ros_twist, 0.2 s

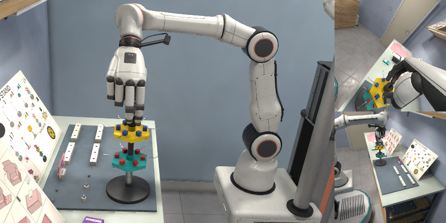R 528 138 283, 0 2 -100, 2 100 2, 38, tips 21 37 176, 34 96 178, 9 96 178, -14 57 94, -31 56 84. Base. Camera 543 1111 721, -11 -91 -40, -99 8 9

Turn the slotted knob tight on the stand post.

twist: {linear: {x: 0.006, y: -0.005, z: 0.000}, angular: {x: 0.00, y: 0.01, z: 1.04}}
gripper: {position: 0.038}
thumb: {thumb_x: 0.000, thumb_y: 0.000, thumb_z: 0.000}
index: {index_x: 0.000, index_y: 0.000, index_z: 0.000}
middle: {middle_x: 0.000, middle_y: 0.000, middle_z: 0.000}
ring: {ring_x: 0.000, ring_y: 0.000, ring_z: 0.000}
little: {little_x: 0.000, little_y: 0.000, little_z: 0.000}
cmd_vel: {linear: {x: 0.000, y: 0.000}, angular: {z: 0.00}}
